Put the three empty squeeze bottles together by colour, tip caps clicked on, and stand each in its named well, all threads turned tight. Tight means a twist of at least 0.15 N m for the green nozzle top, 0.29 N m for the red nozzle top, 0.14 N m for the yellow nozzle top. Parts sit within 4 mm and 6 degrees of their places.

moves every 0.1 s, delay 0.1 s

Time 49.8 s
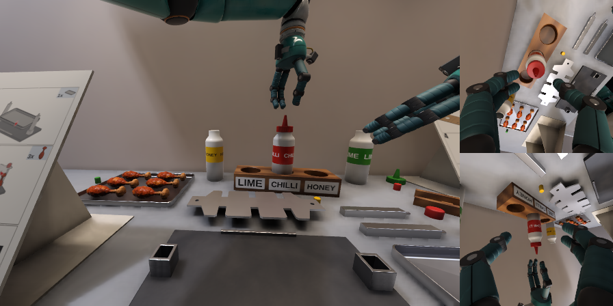C511 R575506321447565554426496433082t500450645i512549647m488549647e616481217 L539488360499600500528500404054t500536645i512465647m488465647e476448325 E537511

R531482452489507491500
R531482452489507491500
R530482452490507492500
R531483452491506492500
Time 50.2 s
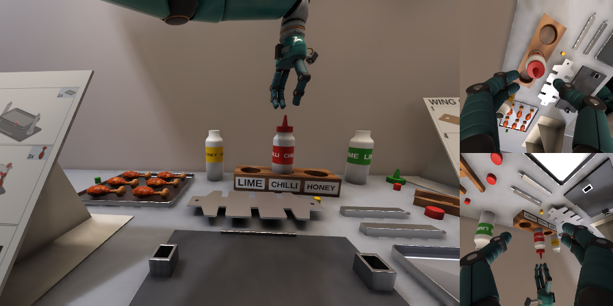C511 R589498300462579548418496442082t500450645i512549647m488549647e621468200 L539488360499600500528500404054t500536645i512465647m488465647e476448325 E537511

R530483454493505493500
R527485457494505495500
R522488465496503496500
R517491474497502498500
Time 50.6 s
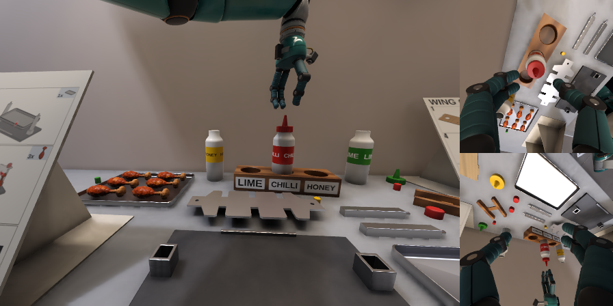C511 R602491280475587542413499450082t500450645i512549647m488549647e622460184 L539489360499600500528500404054t500536645i512465647m488465647e476448325 E537511

R511494483498501499500
R508496489
R504498494499500499500
R502499497
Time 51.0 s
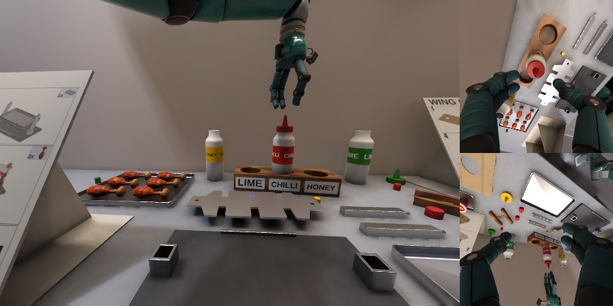C511 R607488271478589540412500452082t500450645i512549647m488549647e621458177 L539489360499600500528500404054t500536645i512465647m488465647e476448325 E537511

hold
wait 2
B501499500
B502496500
B505492500
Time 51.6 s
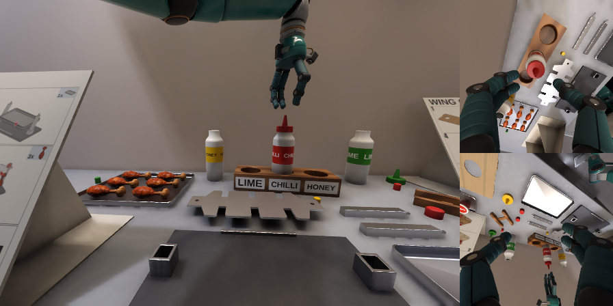C511 R608488270478589540412500452082t500450645i512549647m488549647e621458176 L539488360499600500528500404054t500536645i512465647m488465647e476448325 E537511

B508488499
B511484499
B513480499
R501500500 B515476500
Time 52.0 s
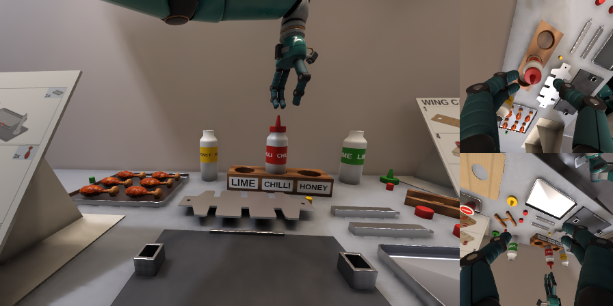C511 R608488270479589540412500452082t500450645i512549647m488549647e621458176 L539488360500600500528500404054t500536645i512465647m488465647e476448325 E537511

B517473499
B519470499
B521468499
B522466499
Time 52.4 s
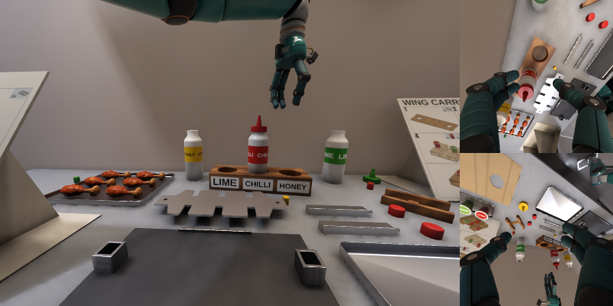C511 R608487270479589540412500452082t500450645i512549647m488549647e621458176 L539488360499600500528500404054t500536645i512465647m488465647e476448325 E537511

B523464498
B524463498
B525462499
B525462499
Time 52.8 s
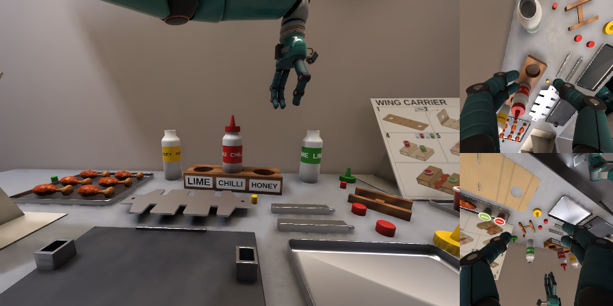C511 R608487270478589540412500452082t500450645i512549647m488549647e621458176 L539488360499600500528500404054t500536645i512465647m488465647e476448325 E537511

B525461499
B524462498
B524463499
B523465499
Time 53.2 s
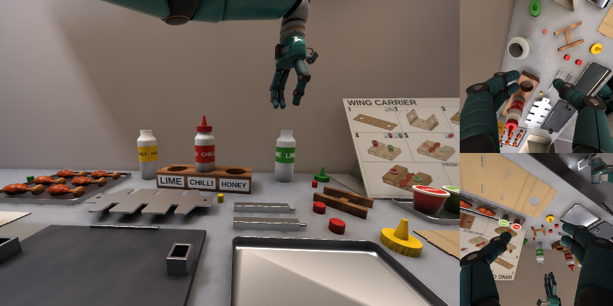C511 R608488270478589540412500452082t500450645i512549647m488549647e621458176 L539489360499600500528500404054t500536645i512465647m488465647e476448325 E537511

B521467499
B520469499
B518472499
L499500500 B516475499
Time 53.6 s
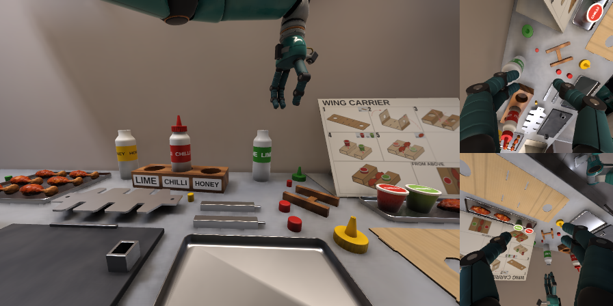C511 R608488270478589540412500452082t500450645i512549647m488549647e621458176 L539489360499600500528500404054t500536645i512465647m488465647e476448325 E537511

B514479499
B512482499
B509486499
B506490500
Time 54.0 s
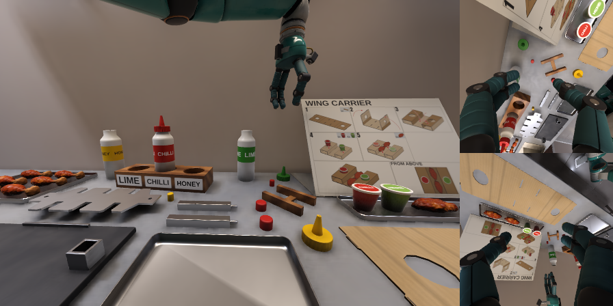C511 R608488270478589540412500452082t500450645i512549647m488549647e621458176 L539489360499600500528500404054t500536645i512465647m488465647e476448325 E537511

B504494500
hold
hold
hold
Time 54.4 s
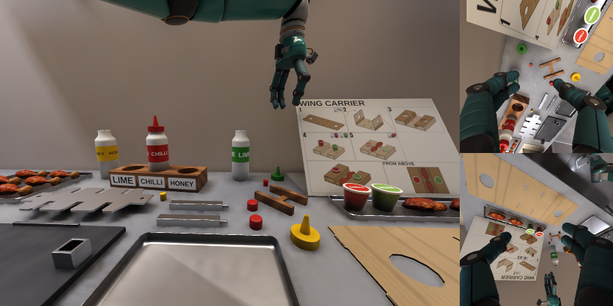C511 R608488270478589540412500452082t500450645i512549647m488549647e621458176 L539489360499600500528500404054t500536645i512465647m488465647e476448325 E537511

hold
hold
hold
hold
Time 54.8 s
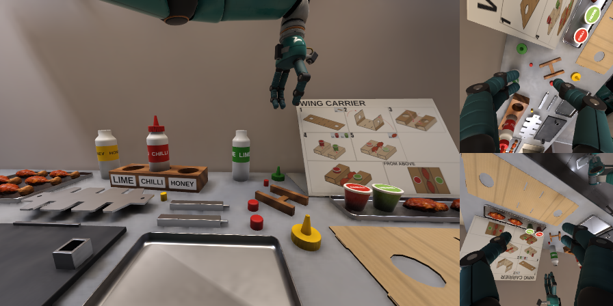C511 R608488270478589540412500452082t500450645i512549647m488549647e621458176 L539489360499600500528500404054t500536645i512465647m488465647e476448325 E537511

L497505498500497500500t500499501i500502500m500502500
L493511496500493500500t500490501i500510500m500510500
L488518494500485500500t500497500i500502500m500503500
L485523493500477500500t500489497i500509498m500509498
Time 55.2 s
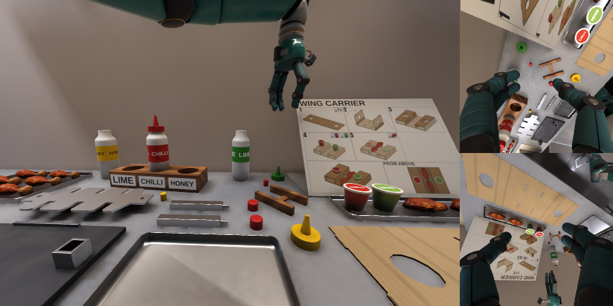C511 R608488270478589540412500452082t500450645i512549647m488549647e621458176 L537491360499600500532500405050t500534646i512467647m488467647e473449326 E537511

L485527493500471500500t500494500i500506500m500506500
L486529495500466500500t500496500i500505500m500505500
L489530497499463500500t500498501i500504500m500503500
L492531499499463499500t500493498i500506499m500506499
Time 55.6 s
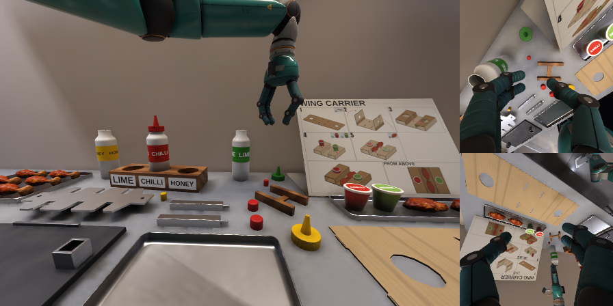C511 R608487270478589540412500452082t500450645i512549647m488549647e621458176 L531502357499600501567501426033t500525645i512475646m488475647e463453330 E537511

L494534500500465499500t500499500i500502500m500502500
L495537502500467500500t500495499i500504499m500504499
L497536502500471500500t500503501i500499500m500499500
L499535502500476500500i500499501
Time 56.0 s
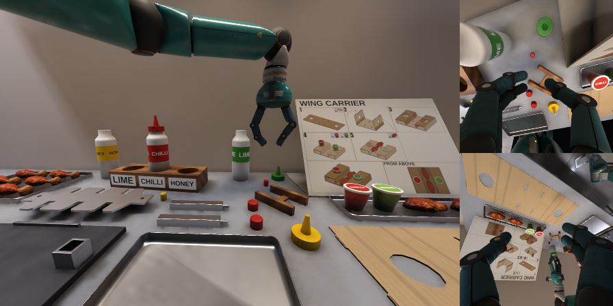C511 R608487270478589540412500452082t500450645i512549647m488549647e621458176 L528517357500600500595500470026t500522645i512478646m488478646e458459332 E537511

L499530502500482500500i500498501m500498501
L500523502500489500500
L500516502500494500500
L500511501500496500500
